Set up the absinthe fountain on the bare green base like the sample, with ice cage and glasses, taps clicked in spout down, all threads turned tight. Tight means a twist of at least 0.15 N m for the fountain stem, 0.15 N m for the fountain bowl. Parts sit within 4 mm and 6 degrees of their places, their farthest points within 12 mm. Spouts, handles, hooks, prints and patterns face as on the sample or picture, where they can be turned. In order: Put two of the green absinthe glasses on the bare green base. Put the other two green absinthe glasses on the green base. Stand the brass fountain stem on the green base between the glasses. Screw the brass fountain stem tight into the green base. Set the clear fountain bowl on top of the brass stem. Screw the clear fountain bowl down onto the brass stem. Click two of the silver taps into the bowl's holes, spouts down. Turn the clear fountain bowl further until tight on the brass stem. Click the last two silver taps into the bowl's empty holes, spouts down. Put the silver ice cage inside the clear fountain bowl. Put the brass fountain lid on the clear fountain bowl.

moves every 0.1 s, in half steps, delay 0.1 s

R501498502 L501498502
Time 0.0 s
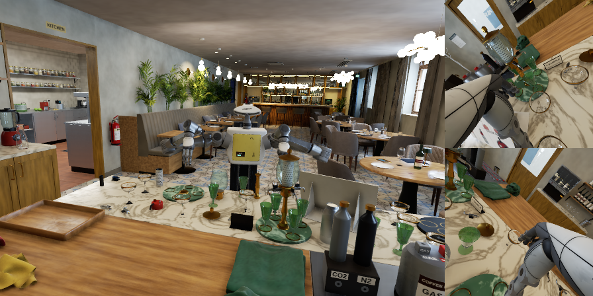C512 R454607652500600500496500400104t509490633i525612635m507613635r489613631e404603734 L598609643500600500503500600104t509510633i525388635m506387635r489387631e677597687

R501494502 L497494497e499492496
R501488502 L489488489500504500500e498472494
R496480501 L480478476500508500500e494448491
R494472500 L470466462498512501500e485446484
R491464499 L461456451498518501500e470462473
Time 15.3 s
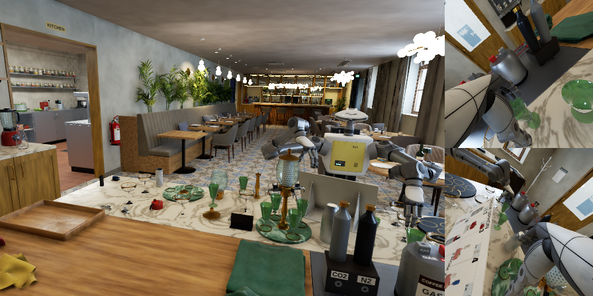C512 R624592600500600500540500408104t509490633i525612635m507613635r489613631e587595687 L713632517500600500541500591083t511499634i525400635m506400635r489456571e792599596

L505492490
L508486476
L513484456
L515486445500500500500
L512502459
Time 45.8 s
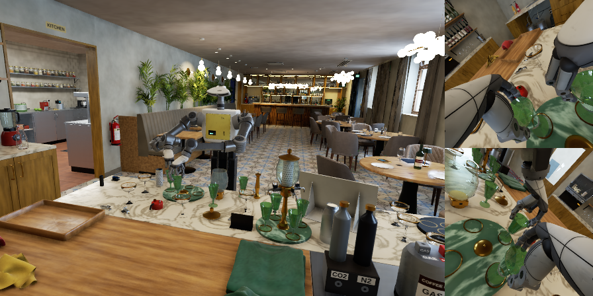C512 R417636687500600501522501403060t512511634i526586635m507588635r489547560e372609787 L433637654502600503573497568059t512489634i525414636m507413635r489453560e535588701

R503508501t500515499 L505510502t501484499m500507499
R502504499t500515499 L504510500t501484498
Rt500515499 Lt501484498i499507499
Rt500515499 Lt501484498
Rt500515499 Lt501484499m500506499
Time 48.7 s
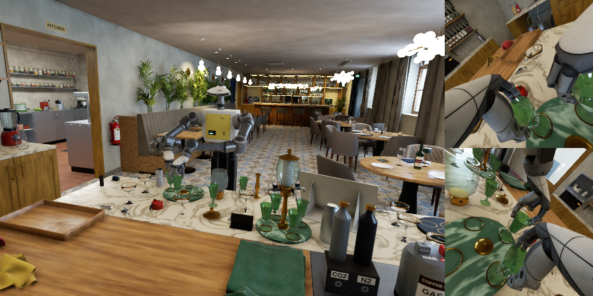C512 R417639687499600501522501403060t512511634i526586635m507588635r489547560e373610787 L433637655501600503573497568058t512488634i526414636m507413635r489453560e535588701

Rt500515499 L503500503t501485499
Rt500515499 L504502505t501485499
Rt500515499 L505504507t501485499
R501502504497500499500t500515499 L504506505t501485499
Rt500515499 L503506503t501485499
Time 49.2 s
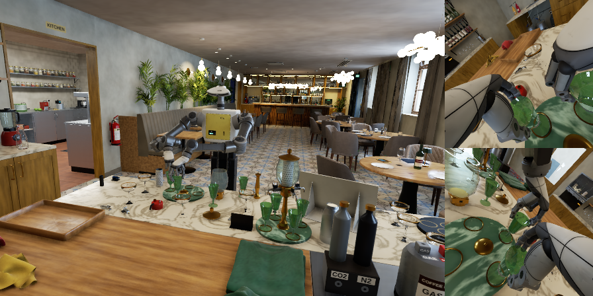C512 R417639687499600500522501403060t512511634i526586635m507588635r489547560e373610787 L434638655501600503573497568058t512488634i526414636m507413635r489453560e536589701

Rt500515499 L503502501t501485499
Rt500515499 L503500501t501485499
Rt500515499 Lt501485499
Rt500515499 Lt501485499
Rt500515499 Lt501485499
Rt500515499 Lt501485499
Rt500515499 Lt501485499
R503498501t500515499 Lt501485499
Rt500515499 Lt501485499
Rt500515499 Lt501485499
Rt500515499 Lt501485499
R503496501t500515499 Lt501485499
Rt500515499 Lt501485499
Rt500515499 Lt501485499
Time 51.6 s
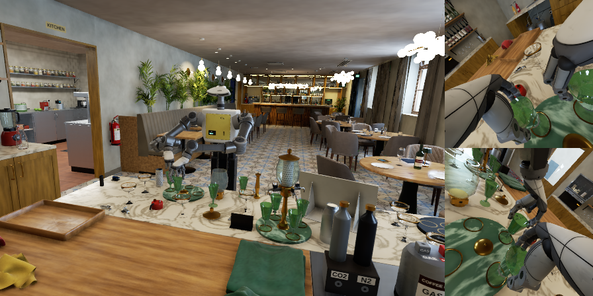C512 R417639687500600500522500403066t512509634i526590635m507592636r489547560e373611788 L434639655501600503573497568065t512492634i526411636m507411635r489453560e536589702

Rt499496500r500499506 Lt499504500r500501506
Rt500499500r500499506 Lt500501500r500501506
Rr500499505 Lt500499500r500501505
Rr500498504 Lr500502504
Rr500498503 Lr500502503
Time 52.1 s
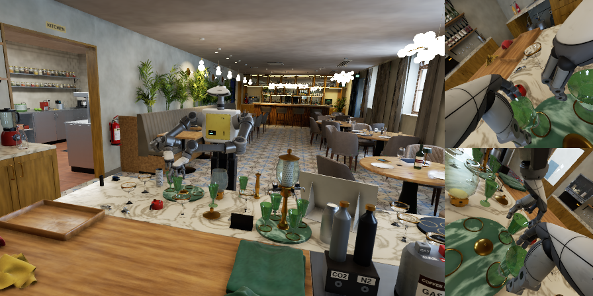C512 R417639687500600500522500403077t511504634i525598635m507598636r489545568e373611788 L434639655501600503573497568078t511496634i526402636m507403635r489455568e536589702

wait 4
R503498503
hold
hold
hold
R503486501t500497500i500503500m500503500 L503478503t500503500i500497500m500497500
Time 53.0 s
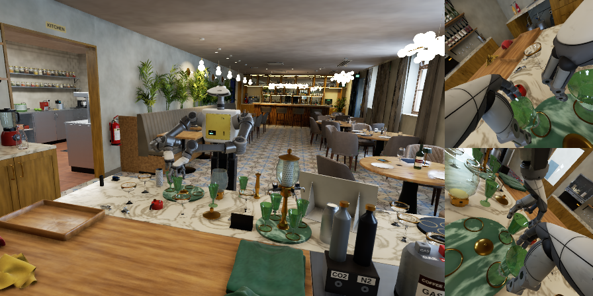C512 R418639687500600500522500403077t511504634i525598635m507598636r489543571e373611788 L434639655501600503573497568077t511496634i526402636m507403635r489457571e536589702

R503472501 L510456503
R513458495500498500500 L535442508
R527452487 L564440516
R547458473501496502500 L586442518
R565472462501494502500 L596448520500500500500
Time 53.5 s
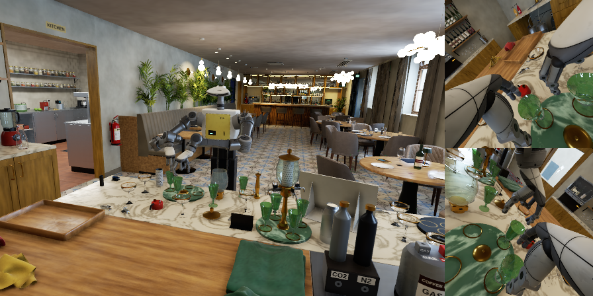C512 R421630685500600500523500403083t511502634i525601635m507600636r489543571e373607783 L443627657501600502573498568083t511499634i526400636m507400635r489457571e544586699

R570484455500494500500 L598450520e594478493
R570492455500494500500 L599454521
R569496458500494500500 L599456523502500499500
R569498458500494500500 L602462524
R571496457498492501500 L604468524
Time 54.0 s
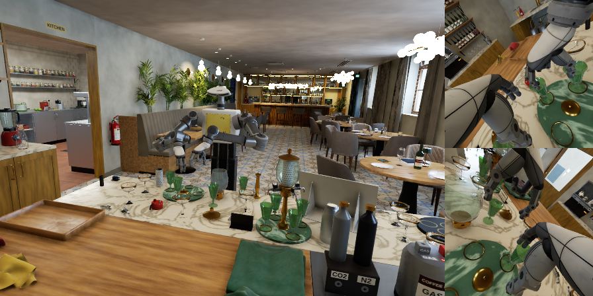C512 R438627674499600501529501404083t511502634i525601635m507601636r489543571e384605767 L466615662500600501573499568083t511499634i526400636m507400635r489457571e571581698

R571498457497492499500 L606474523500500500500
R570498455497492499500 L606482523
R570498455498492501500 L606488525
R569498458500492500500 L608494524
R568498458499492498500 L606498525e598468552
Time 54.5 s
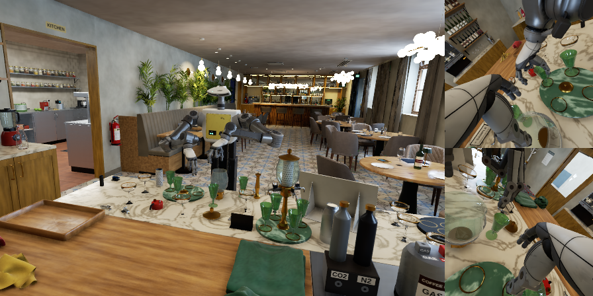C512 R459627659499600501537501407083t511502634i525601635m507601636r489543571e399602752 L498609668499600500573500569083t511499634i526400636m507400635r489457571e598577706

R567498457497492499500 L606500523
R568498458497492499500 L606500523
R569498458497492499500 L605504526499500498500
R567498457498494501500 L602512524
R567498457498494501500 L595532523
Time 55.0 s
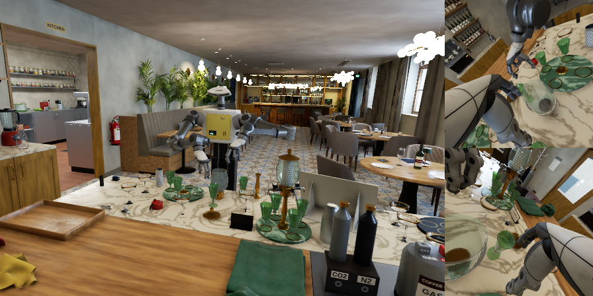C512 R479627647499600501544501410083t511502634i525601635m507601636r489543571e416596741 L527610674500600500573500568083t511499634i526400636m507400635r489457571e625567724

R566500459497494499500 L583552519
R555510465 L559572513
R542520471497498499500 L533582508500500500500
R521526483 L513574506
R505526496 L501554504
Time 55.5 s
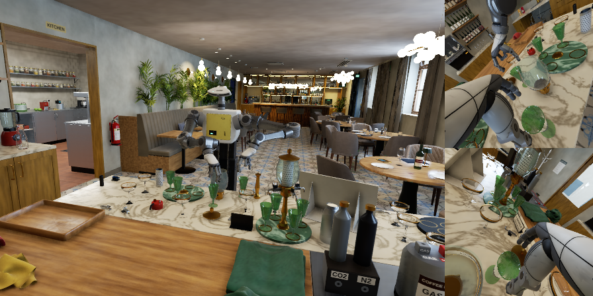C512 R494630636499600501547501412083t511502634i525601635m507601636r489543571e436589734 L544628677499600500573500568083t511499634i526400636m507400635r489457571e638565740

R497516503 L497526503
hold
L498498505
hold
hold
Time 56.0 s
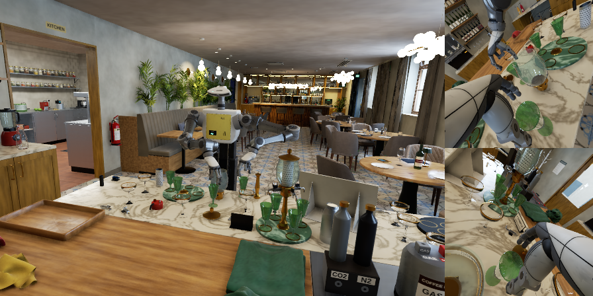C512 R494633636499600500547500412083t511502634i525601635m507601636r489543571e438590734 L544633677500600500573500568083t511499634i526400636m507400635r489457571e638570740

hold
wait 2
R495498504 L497498503
R493498505 L494498502
hold
hold
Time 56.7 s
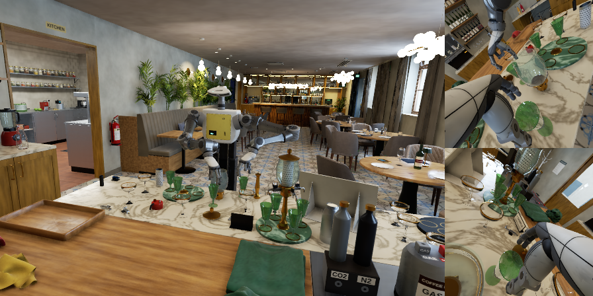C512 R494634636499600500547500412083t511502634i525601635m507601636r489543571e437591734 L544633677500600500573500568083t511499634i526400636m507400635r489457571e637570740

R500496504
hold
R498498505
R497506503 L497504503
R497514503502500499500 L497514503
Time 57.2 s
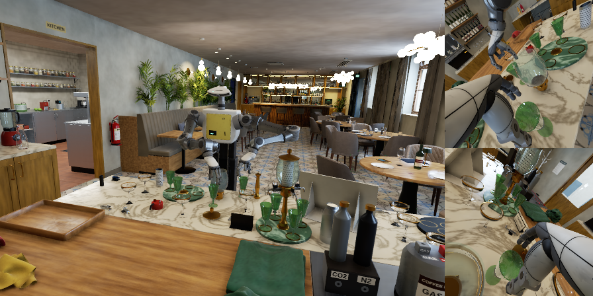C512 R494634636499600500547500412083t511502634i525601635m507601636r489543571e437591734 L544633677500600500573500568083t511499634i526400636m507400635r489457571e637570740

R498520505 L498524505
R498524505 L500528504
R498522505 L499524503
R500516504 L499518503
R500512504 L497514503
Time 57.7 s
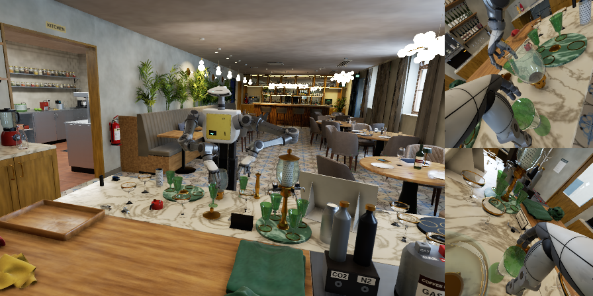C512 R493640637500600501547501412083t511502634i525601635m507601636r489543571e438593735 L543640677500600500573500568083t511499634i526400636m507400635r489457571e637575740

R500510504 L499510503
L499504503
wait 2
Rt500502500i500497500m500498500 Lt500497500i500501500m500503500
Rt501504500i500495500m500495500 Lt501495500i500504500m500505500
Ri500495500 Lt501495500m500505500
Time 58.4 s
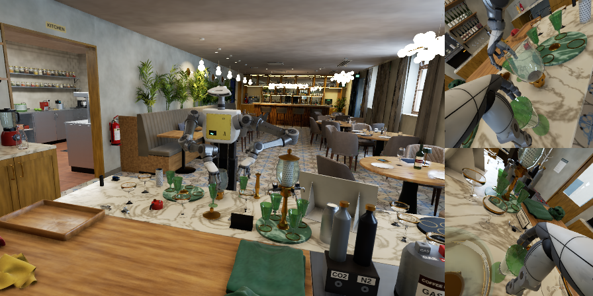C512 R493642637500600501547501412082t511502634i525600635m507600636r489543571e439594736 L543642677500600500573500568082t511498634i526400636m507400635r489457571e636577741

Rt501504500i500495500m500495500 Lt501495500i500504500m500505500
Rt501504500i500495500m500495500 Lt501495500i500504500m500505500
Rt501504500i500495500m500495500 Lt501495500i500504500m500505500
Rt501504500i500495500m500495500 Lt501495500i500504500m500505500
Rt501504500i500495500m500495500 Lt501495500i500504500m500505500
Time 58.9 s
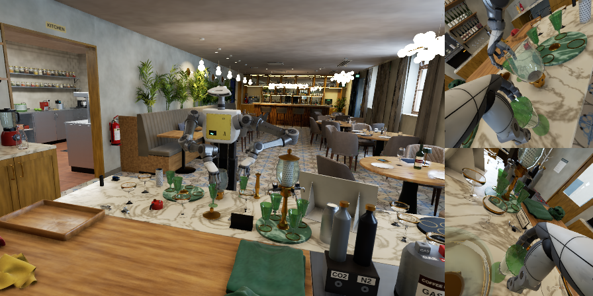C512 R493642637500600501547501412068t512508634i525592635m507593636r489543571e439594736 L543642677500600500573500568067t512491634i526406636m507408635r489457571e636577741

Rt501504500i500495500m500495500 Lt501495500i500504500m500500501
Rt500500501i500495500m500500499 Lt500501500i500505500m500499500
Rt500501500i500499500m500499499 Lt500501500i500505500
Rt500508500i500498500m500497499r500500499 Lt500498500i499500500m500502499
Rt501515499i500496500m500493500r500500497 Lt501490500i499501500m500504500r500500499
Rt501516498i499494499m500492499 Lt501484499i499504499m500507499r500500497
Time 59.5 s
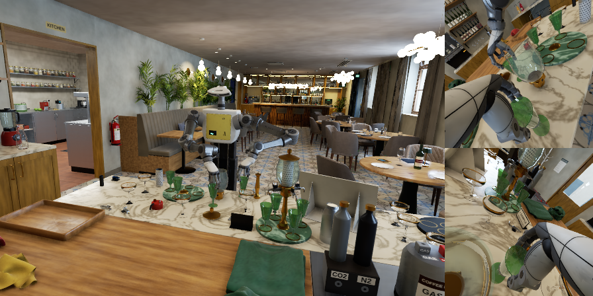C512 R493642637500600501547501412062t512510634i526587635m507589635r489543571e439594736 L543642677500600500573500568063t512490634i526412636m507409635r489457571e636577741

Rt501514499r500500497 Lt501484499i500506500m500507499
Rt501515498i499492499m500490498r500500497 Lt501485498i500508499m500509498r500500497
Rt501515499r500500497 Lt501485499r500500497
Rt501515499r500500497 Lt501485499m500509499r500500497
Rt501515499m500491499r500501497 Lt501485499r500500497
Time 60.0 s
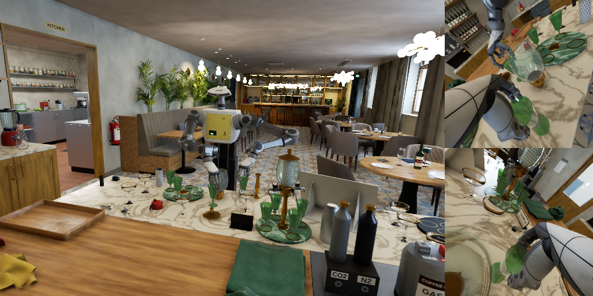C512 R493642637500600501547501412059t512512634i526587635m507589635r489543566e439594736 L543642677500600500573500568059t513486634i526412635m507410635r489457567e636577741

R497492503t501515499r500501497 L499494503t501485498r500499497
R497480503t501516499r500501497 L499482503t501485498r500499497
R500464504t501516499r500501498e496478491 L499464503t501484498r500499497
R500444504497500499500t501516498r500501498 L499442503t501485499r500499498
R498434505t501515498r500502499 L497434503t501485499r500499498
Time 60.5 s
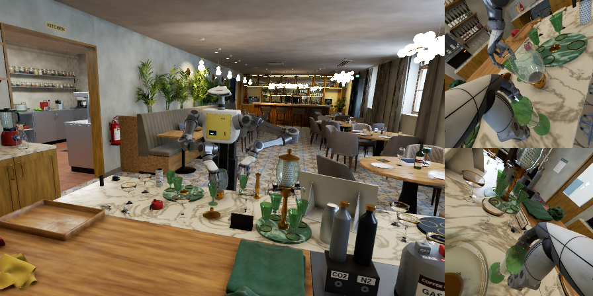C512 R493639637500600501547501412059t512512634i526586635m507588636r489544562e437592735 L543639677500600500573500568059t512487634i526412635m507411635r489456562e637574740

R498442505t501515498 L498444505t501485499r500499499
R500462504t501515499r500501499 L499462503t501484498r500498499
R499482503t501516499 L501482502t501484498
Rt501516499 L499494503t501484498i499506500
Rt501516499 Lt501485499
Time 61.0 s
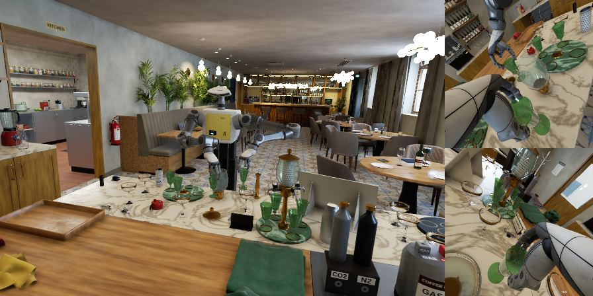C512 R493627637500600500547500412059t512512634i526586635m507588636r489546560e435588733 L543627677500600500573500568059t512487634i526412635m507411635r489453560e638566740

Rt501516499 Lt501485499
R497494503t501516499 L497494503t501485498
R497486503t501516499e506486498 L499488503t501485498e498490494
R500474504t501516499e506474498 L499476503t501485498e498476494
R500462504t501516499e506462498 L500462504t501485498e499468496
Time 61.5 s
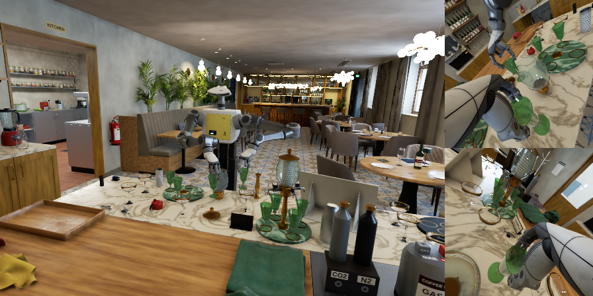C512 R493626637500600500547500412059t512512634i526586635m507588636r489546560e435587733 L543626677500600500573500568059t512487634i526412635m507411635r489453560e638565740

R498452505t501516499e506456498 L500452504t500485498e499460496
R498448505t501515498e507454497 L500448504t500485498e499458496
R500454504t501515498e507456497 L497452503t500485498e496462495
R499462503t501515498e508460499 L499462503t500485498e496466495
R499464503t501516499e508462499 L499466503t500485498e497468497
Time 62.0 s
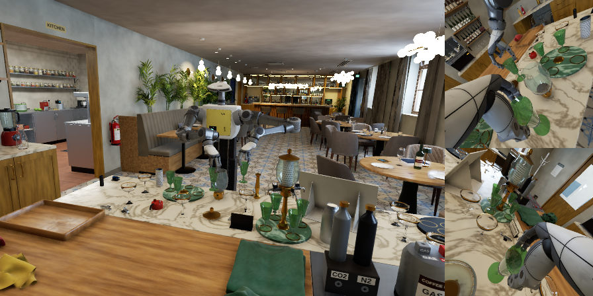C512 R493615637500600500547500412059t512512634i526586635m507588636r489546560e434577733 L543615677500600500573500568059t513487634i526412635m507411635r489453560e638554740

R499464503t501516499e508462499 L499464503t500485499e497470497
R500460504t501516499m500491498e506460498 L499460503t500485499e497468497
R498462505t501516499e506462500 L499464503t500485499e497470497
R498460505t501516499e508460499 L498460505t500485498e497466497
R498460505t501516499e508458499 L498458505t500485498e497464497
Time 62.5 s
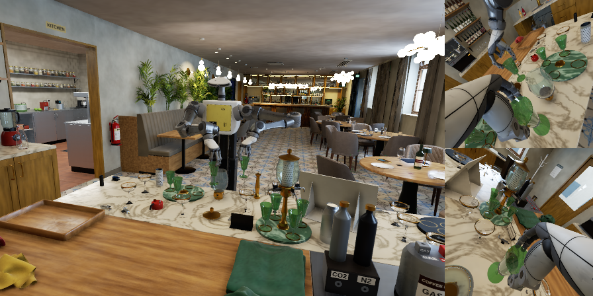C512 R493605637500600500547500412059t512512634i526586635m507588635r489546560e434567733 L543605677500600500573500568059t512487634i526412635m507411635r489453560e638544740

R499456503t501516498e507454497 L499456503t500485498e496462495
R499460503t501516498e507458497 L499460503t500485498e496466495
R497462503t501516498e508462499 L499464503t500485498e497470497
R498464505t501516499e508462499 L499464503t500485498e497470497
R500470504t501516499e509464501 L497470503t500485498e497474497
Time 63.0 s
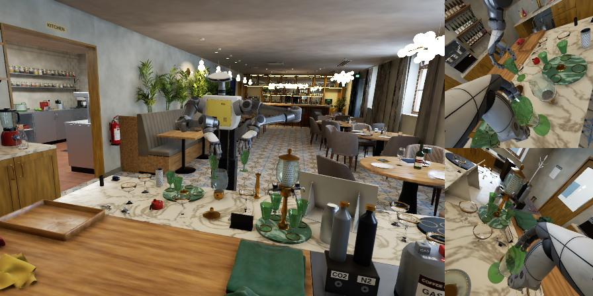C512 R493596637500600500547500412059t512512634i526586635m507588635r489546560e434557733 L543596677500600500573500568059t513487634i526412635m507411635r489453560e638534740

R498484505t501516499e509478501 L498484505t500485498
Rt501516499 Lt500485498
Rt501516499 Lt500485499
Rt501516499 Lt500485499
Rt501516499 Lt500485499
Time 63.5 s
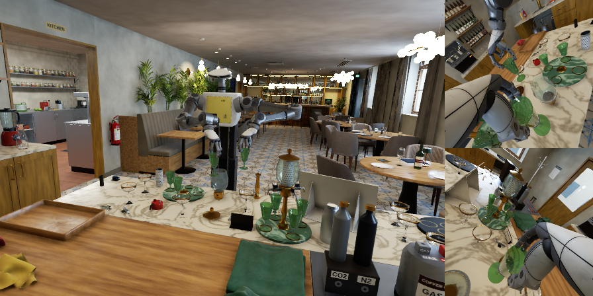C512 R493592637500600500547500412059t512512634i526586635m507588635r489546560e435553734 L543592677500600500573500568059t513487634i526412635m507411635r489453560e638530740

Rt501516499 Lt500485498
R491490516t501516498 Lt500485498
R482484531t501516498 Lt500485498
R468478549499502498500t501516498 Lt500485498
R453472568500504500500t501516499 Lt500485498
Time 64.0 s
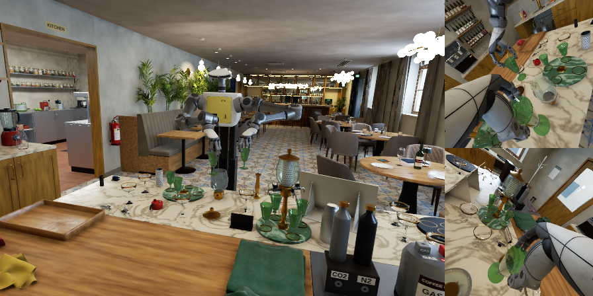C512 R492590639500600500547500412059t512512634i526586635m507588635r489546560e431554735 L543592677500600500573500568059t512487634i526412635m507411635r489453560e638530740

R446470581500506500500t501516499 Lt500485498
R444474587502506499500t501516499 Lt500485498
R443480589503508501500t501516499 L486492503t500485498
R441484590503508501500t501516499 L468488502t500485498
R441494590504508500500t501516499 L444482499t500485498
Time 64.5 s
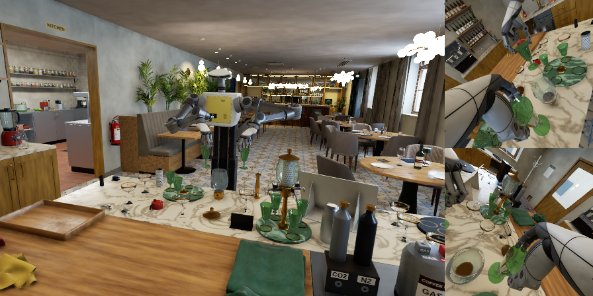C512 R478584660500600498542498409059t512512634i526586635m507588635r489546560e410564745 L542591677500600500573500568059t513487634i526412636m507411635r489453560e637530739

R441504590504508500500t501516499e437526553 L421476496t500485498
R441522585502508499500t501516498e442530559 L407474498t500485499
R444540582502508499500t501516498 L400474498t500485499
R452556575504510500500t501516498 L398478497t500485498
R457568566503510501500t501516499 L398480497t500485498
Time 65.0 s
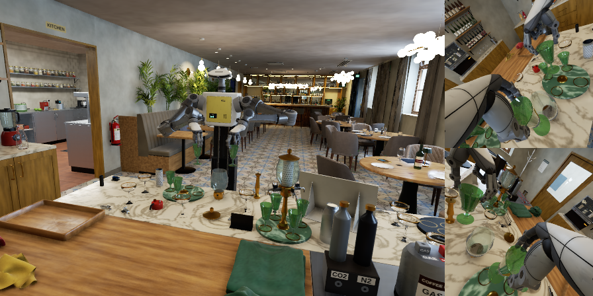C512 R463588683501600499534499406059t512512634i526586635m507588635r489546560e394574762 L521586676500600500573500568059t512487634i526412636m507411635r489453560e623541724

R463578560503508501500t501516499 L398486497t500485498
R465584554502506499500t501516499 L398488497t500485498
R468588551502506499500t501516499 L397492500t500485498
R470588548500508500500t501516499 L396496498t500485498
R477588539501506502500t501516499 L400508496t500485498
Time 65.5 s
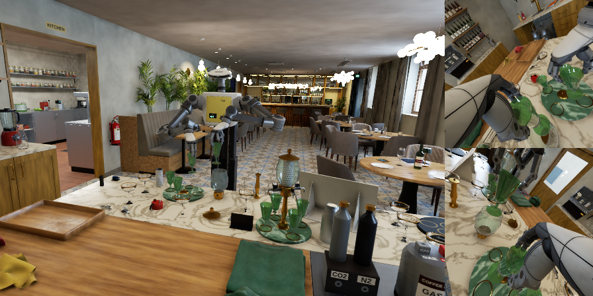C512 R453610698501600500527500404059t512512634i526586635m507588635r489546560e387587783 L493583675500600500573500568059t513487634i526412636m507411635r489453560e598550708

R483588528501504502500t501516499 L405520499t500485499
R492576518t501516499 L418542498t500485499
R497556510t501516498 L433566498t500485499e435538500
R501530502t501516498 L457584500t500485498e457546510
Rt501516498 L478596500t500485498e478554521
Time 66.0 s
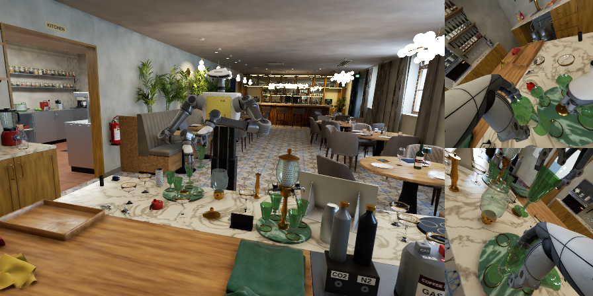C512 R448631705500600501524501403059t512512634i526586635m507588635r489546560e388595797 L468592673501600501573499568059t512487634i526412636m507411635r489453560e574557703

R503498503t501516499 L496602501t500485498e491556527
Rt501516499 L503602503t500485498e496554529
Rt501516499 L506600504t500485498m499508498e497552531
R501496502t501516499 L505594502t500485498e495546530
Rt501516499 L505578502t499485498e494538524
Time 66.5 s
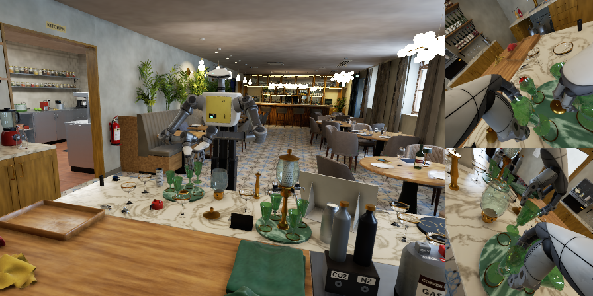C512 R449633705500600501524501403059t512512634i526586635m507588635r489546560e389595798 L465619673500600500573500568059t513487634i526412636m507411635r489453560e570571710

Rt501516499 L503558503t499485499
Rt501516499 L503532503t499485499
Rt501516499 Lt499485499
Rt501516498 L503498501t499485499
Rt501516498 Lt499485498
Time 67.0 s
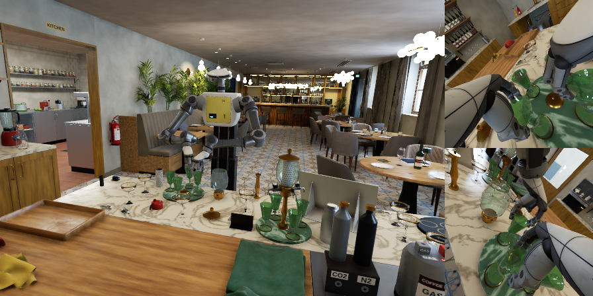C512 R448633705500600501524501403059t512512634i526586635m507588635r489546560e388596798 L465633673500600500573500568059t512487634i526412636m506411635r489453560e570578714

Rt501516498 Lt499485498
Rt501516499 Lt499485498
Rt501516499 Lt499485498
Rt501516499 Lt499485498
Rt501516499 Lt499485498
Rt501516499 Lt499485498
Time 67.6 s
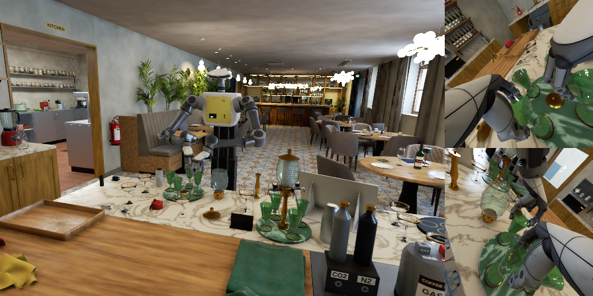C512 R449633705500600501524501403059t512512634i526586635m507588635r489546560e388596798 L465633673500600500573500568059t512487634i526412636m506411635r489453560e570578714

Rt501516499 Lt498485499
R504498500t500516499 L505498502t498485499
Rt501516499 Lt498485499
Rt501516498 L503498501t498485498m501508499
Rt501516498 Lt498485498
Rt501516498 Lt498485498
Rt500516499 Lt498485498
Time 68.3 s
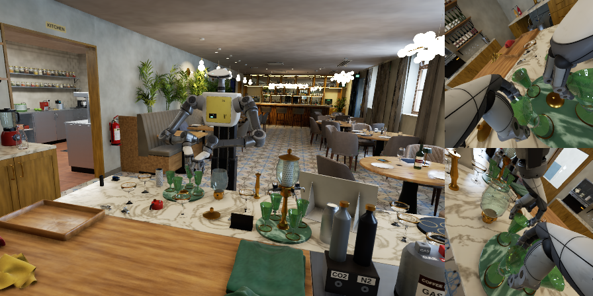C512 R449633705500600501524501403059t512512634i526586635m507588635r489546560e389596797 L466633673500600500573500568059t512487634i526412636m507411635r489453560e570578714

R503500503t500516499 L499502503t498485498
R504506505499502503500t500516499 L499506503t498485498
R505512507498500505500t500516499 L500512504t498485498
R503516507498500505500t500516499 L500514504t498485498
R502514506t500516499 L500514504500500500500t498485498
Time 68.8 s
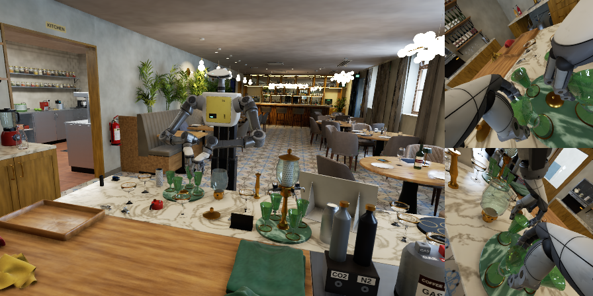C512 R449635705498600500523500403059t512512634i526586635m507588635r489546560e390597798 L465635673500600500573500568059t512487634i526412636m507410635r489453560e570579715

R501512504t500516498 L501510502t498485498
R501508502t501516498 L501508502t498485498
R501506502t500516498 L501506502t498485498
Rt500516499 Lt498485498
Rt500516499 Lt498485498
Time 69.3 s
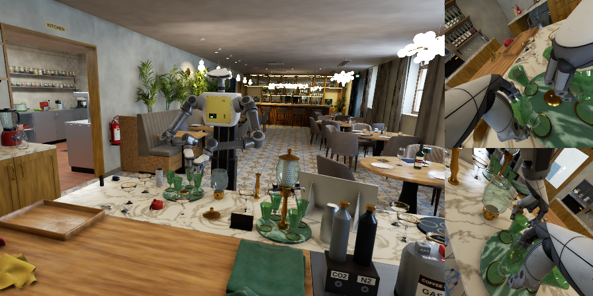C512 R449638706497600500523500403059t512512634i526586635m507588635r489546560e391598799 L465639673500600500573500568059t512487634i526412636m507410635r489453560e569580716

Rt500516499 Lt498485498
Rt500516499 Lt498485498
Rt500516499 Lt498485498m499508498
Rt500516499 Lt498485498
R501498502t500511499i500496500m500494498 L501500504t498489499i500505500m500506499
Rt500503500i500499500m500498500 Lt499497500i500501500m501502500
Rt500499500i500501500m500501500 Lt500501500i500499500m501499500
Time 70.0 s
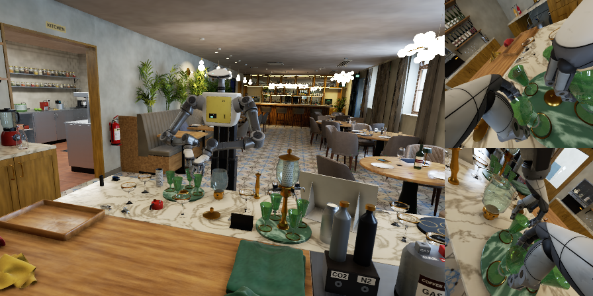C512 R449638706497600499523500403059t512512634i526586635m507588635r489546560e391598799 L465639673500600500573500568059t512487634i526412636m506411635r489453560e569581716

hold
Rt500499500i500501500m500501500 Li500499500m500499500
Ri500501500m500501500 Lt500501500i500498500m500499500
Rt499497500i500504500m500503500 Lt500503500i500496500m500496500
Rt499494500i500508500m500507500r500499504 Lt499508500i500493500m500493500r500502503
Ri500509500m500507500r500497507 Lt499507500i500494500r500501505
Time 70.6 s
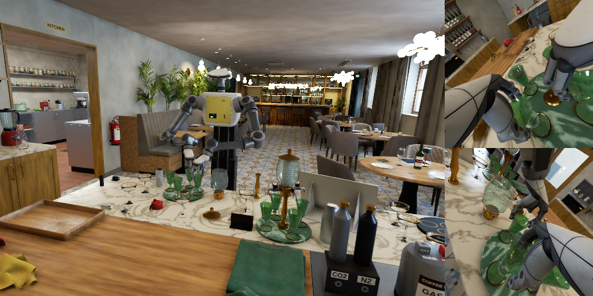C512 R449638706497600499523500403066t512508634i526590635m507592636r489546560e391598799 L465639674500600500573500568067t512490634i526408636m507407635r489453560e569581716

Rr500498508 Lr500501506
Rt500499500r500499507 Lt500501500r500501506
Lr500501505
Rr500500503 Lr500502504
Lr500501503
